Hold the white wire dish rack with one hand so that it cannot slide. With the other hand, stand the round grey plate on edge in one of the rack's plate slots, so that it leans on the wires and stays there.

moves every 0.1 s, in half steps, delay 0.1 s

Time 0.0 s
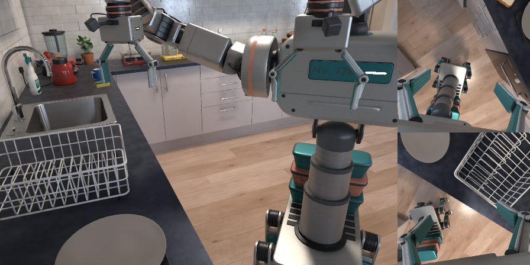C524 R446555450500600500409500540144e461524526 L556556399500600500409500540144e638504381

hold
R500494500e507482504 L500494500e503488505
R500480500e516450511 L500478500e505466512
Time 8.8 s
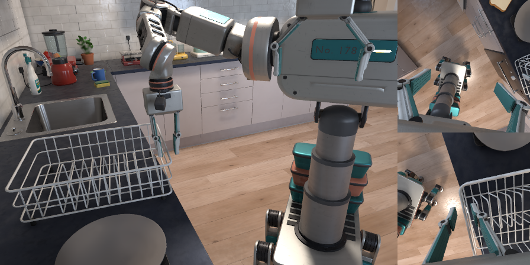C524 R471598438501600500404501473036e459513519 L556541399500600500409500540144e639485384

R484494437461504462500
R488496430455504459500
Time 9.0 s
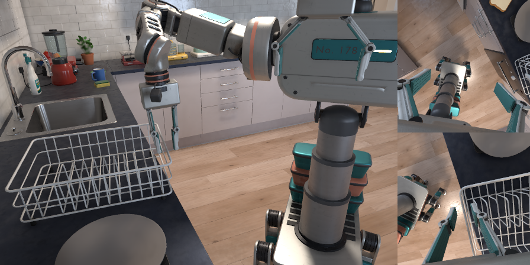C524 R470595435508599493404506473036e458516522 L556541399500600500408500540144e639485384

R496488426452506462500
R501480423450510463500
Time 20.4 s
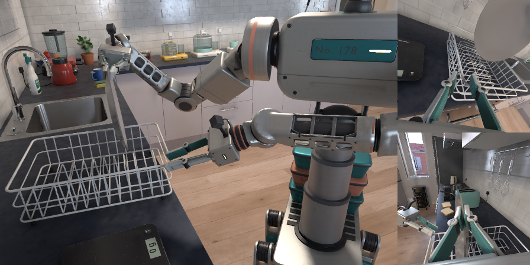C524 R432547454511514402404478486003e481595545 L476600421408538514503473596032e614565382

R500502500 L489506503e486474506
R500502500500500500500 L479508502e481494517
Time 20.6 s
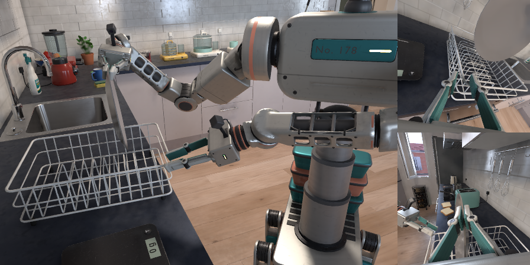C524 R432548454511514402404478486003e481596545 L475600421408538514503473596032e613561381

R500504500502500501500 L481508503e485502517
R502504501
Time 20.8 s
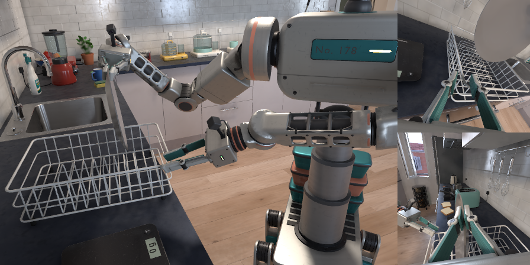C524 R432548454511515402404478486003e481595545 L473601422408538514503473596032e611561383

R502502501502500501500
hold
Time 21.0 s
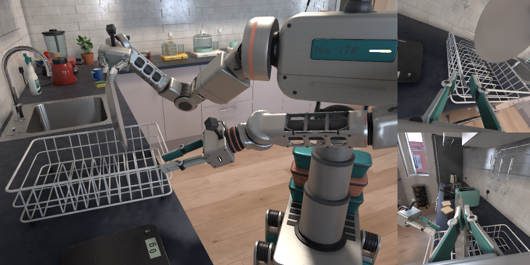C524 R432549454511516402404477486003e481595545 L473601422409538514503473596032e611561384

hold
L500500500500500500468
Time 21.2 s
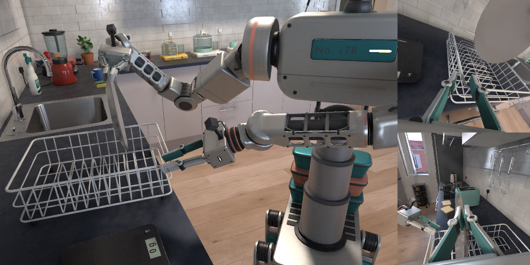C524 R432549454511516402404477486003e481595545 L473601422408538514503473596032e611561384

hold
hold
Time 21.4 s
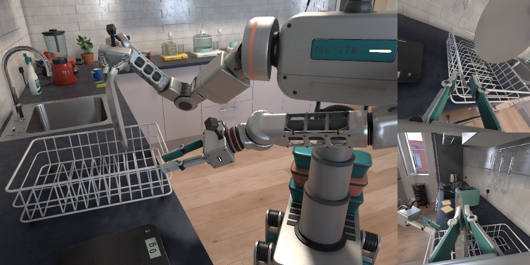C524 R432549454511516402404477486003e481595545 L473601422408538514504473596018e610561384

L501502496
hold
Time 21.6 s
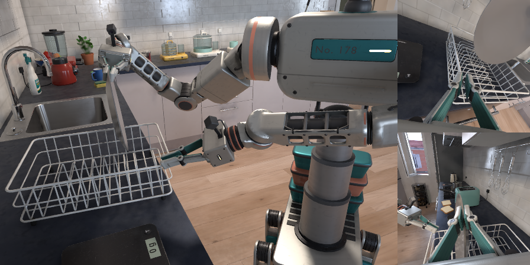C524 R432549454511516402404477486003e481595545 L473600422408538513503473596006e610560384

hold
R499500502
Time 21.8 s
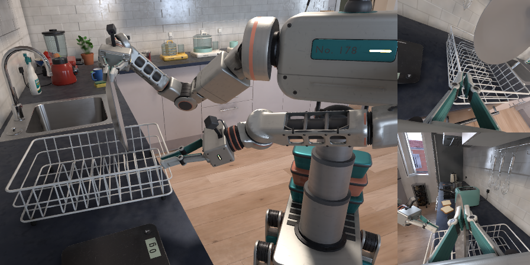C524 R432549454511516402404477486003e481595545 L473600422408537513503473596006e610561384

R502512501
R504530501
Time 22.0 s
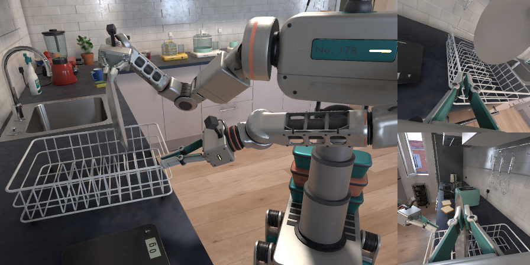C524 R432549454511516402404477486003e481595545 L473600422408537513503473596006e610561384

R506550502
R508562502e534544489
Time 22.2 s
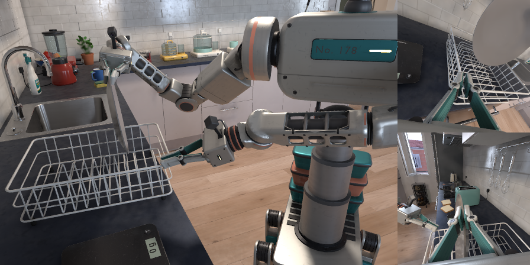C524 R432552454510516402404477486003e482596545 L473600422408537513503473596006e610561384

R512566503
R513566504
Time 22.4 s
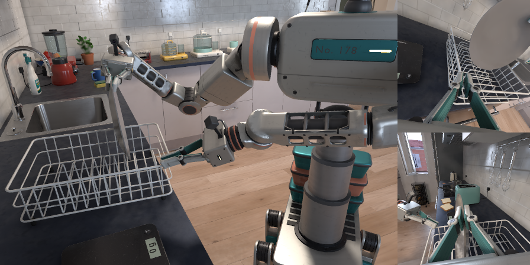C524 R433557455510516402404477486003e485600545 L473600422408537513503473596006e610561384

R512564503
R508560502501500496500
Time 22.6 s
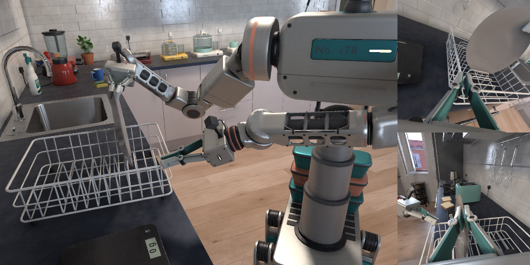C524 R434565455510516402404477486003e490605543 L473600422408537513503473596006e610561384

R500554500502500494500
R494548498502500492500
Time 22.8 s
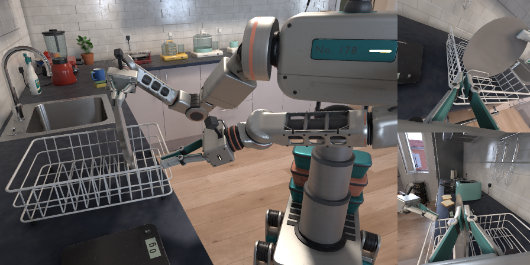C524 R435570455511517402403479486003e493607543 L473600422408537513503473596006e610561384

R492540498500498494500
R492530498500500494500
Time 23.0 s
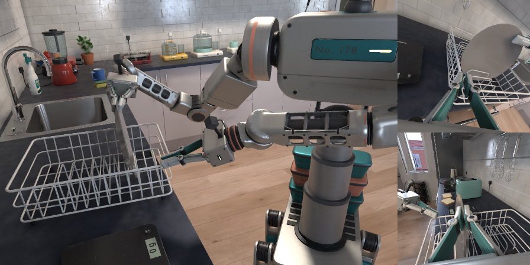C524 R434573455511517402403480486003e493608543 L473600422408537513503473596006e610561384

R496518499
hold
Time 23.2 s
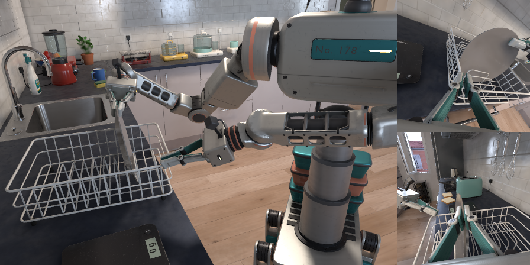C524 R433576455512517402403482485003e494608543 L473600422408537513503473596006e611561384

hold
hold
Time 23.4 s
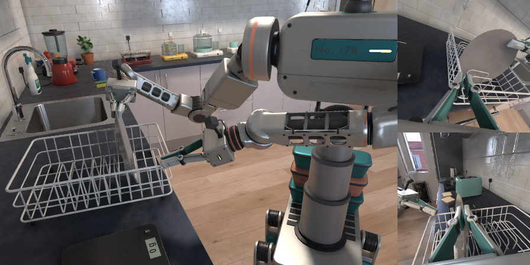C524 R433576455511517402403482486003e494609543 L473600422408537513503473596006e610561384

R501498498500500500528
hold
R500500500
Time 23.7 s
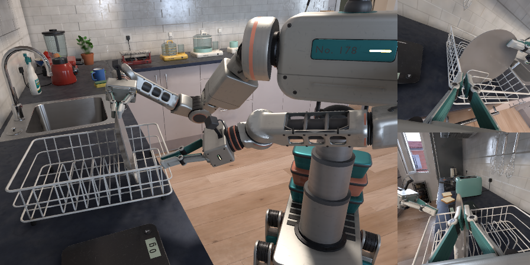C524 R433576455511517402403482486005e494609543 L473600422408537513503473596006e610561384

hold
R499502502
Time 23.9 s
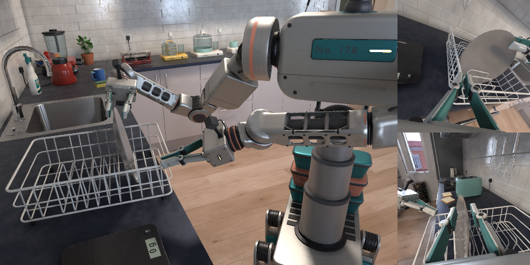C524 R433576454511517402403482486034e494608543 L473600422408537513503473596006e610561384

R498498516
R495494534
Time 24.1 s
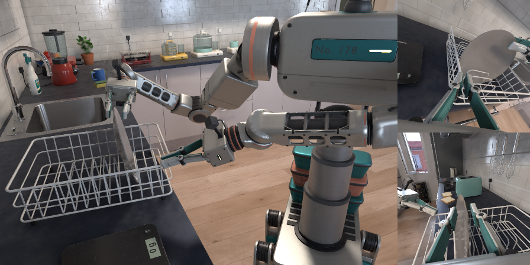C524 R433576455511517402403482486034e494608543 L473600422408537513503473596006e610561384

R492488558
R492482575 L502508501501500498530
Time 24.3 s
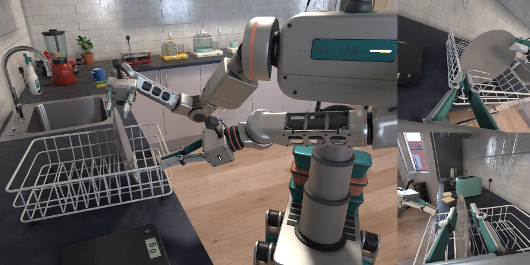C524 R433576457511517402403482486034e494608544 L473600422408537513503473596006e610561384

R491476576
R492470566
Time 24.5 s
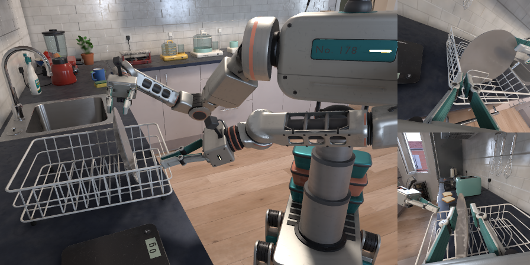C524 R432574463511517402403482486034e495606547 L473600422408537513503473596006e610561384

R495476540
R497486520 L502500501
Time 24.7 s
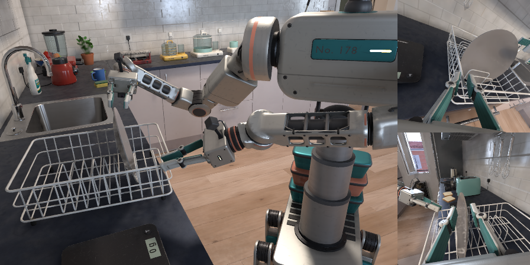C524 R432572469511517402403482486034e495604551 L473601422408538513502473596031e611561384

L519492497
L540482492
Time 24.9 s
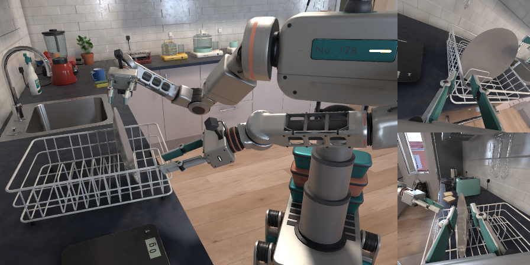C524 R431570472511517402403482486034e495602552 L473601422408538513503473596036e610561384

L566462487
R505500497 L583442486
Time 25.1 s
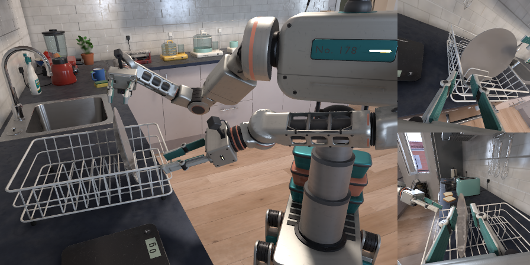C524 R431570472511517402403482486034e494602552 L475600421408538513503473596036e613561382

R521502493506496500500e501500502 L593422486
R543506487516494500500 L595410487
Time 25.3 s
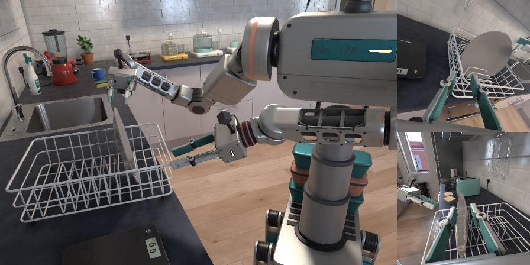C524 R431570472511517402403482486034e494602552 L482596420408538513502473596036e618559376

R572510479527490501500 L593402486
R594514474535488501500 L593402486
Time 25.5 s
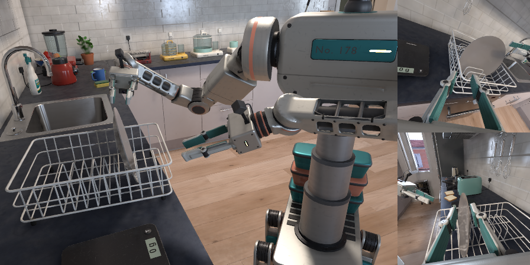C524 R434571471513520403403483484034e495602553 L490589419408538513502473596036e624554371

R607516474539488501500 L582412488
R608520476542486499500 L569426490
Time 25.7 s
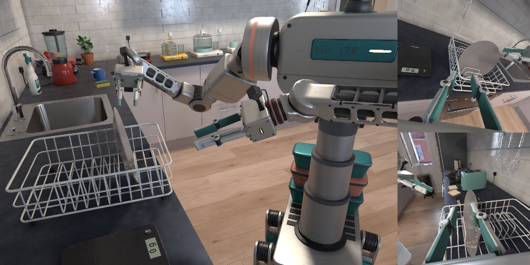C524 R441572469516530406403484479034e496600556 L498580418408538513502473596036e630548366

R609522481542488499500 L543454495
R606526486542488497500 L521476498
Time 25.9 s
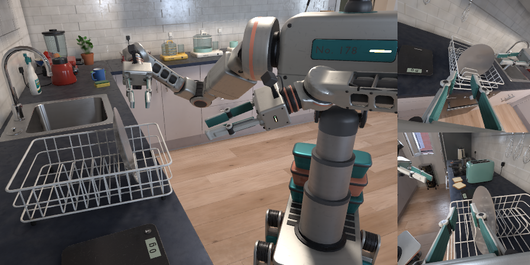C524 R451573466519541411404487474034e497596561 L505573417408538513502473596036e636542363

R604528494542490497500e492446535
R598532500542492497500
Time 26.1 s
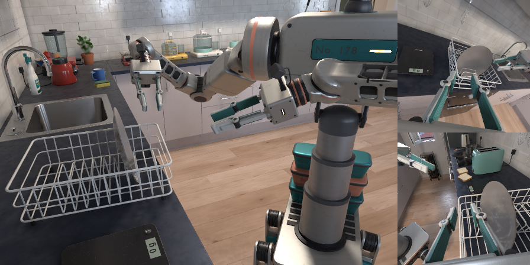C524 R462576465522555419405492469034e496589566 L508570417408538513503473596036e638540362

R583540509543496495500
R562546515543500495500
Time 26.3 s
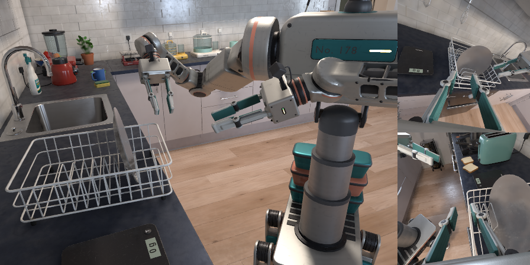C524 R469578465524562425406496467034e496587567 L508570417408538513503473596036e638539362

R526552511542506497500
R491556495541510503500e453452491
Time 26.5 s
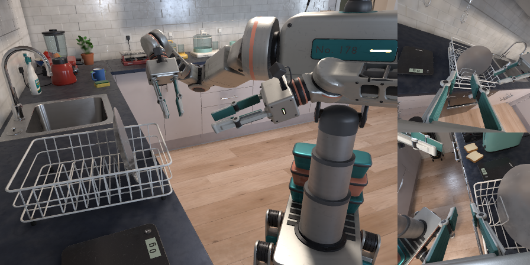C524 R475582466524571434406501466034e495582570 L508570416408538513503473596036e638540362

R464550465539510511500e421456457
R453542439537508517500e398442434
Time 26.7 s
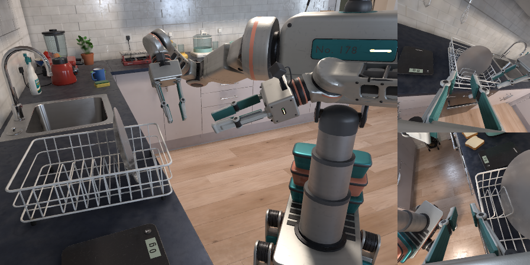C524 R475588466522580444405505470034e488576568 L508570417408538513503473596036e638540362

R456528427532504519500e396428427
R467518431526502518500e410432429
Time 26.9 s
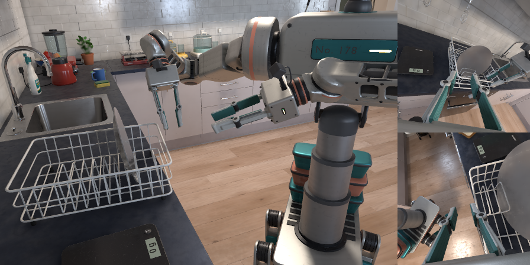C524 R472591462518585451404504472034e483573565 L508570417408538513503473596036e638540362

R480510453
R490504476507500506500
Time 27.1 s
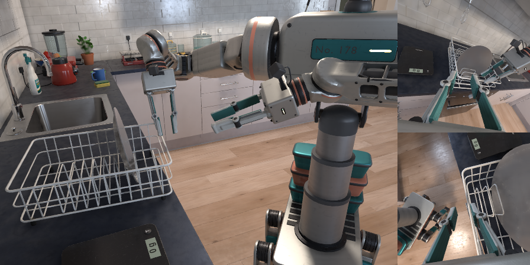C524 R469593455513590459404502473034e475566559 L508570416408538513503473596036e638539362

hold
hold
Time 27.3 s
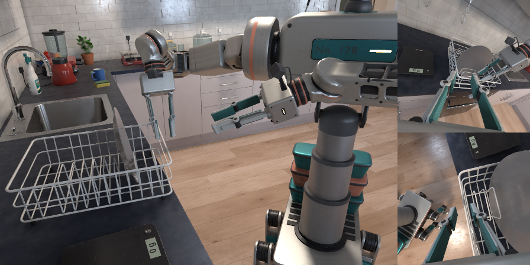C524 R467593452511592462404500473034e471564555 L508570416408538513503473596036e638540362

L500500500
R501500498
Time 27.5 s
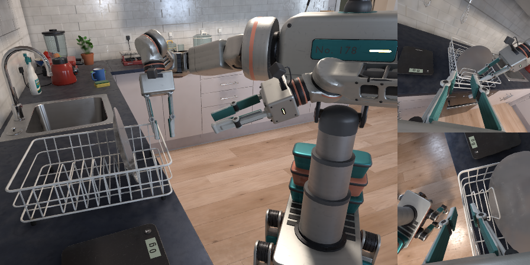C524 R467593452511592462404500473034e471564555 L508570417408538513503473596036e638540362

R502510494
R503524490500500500497
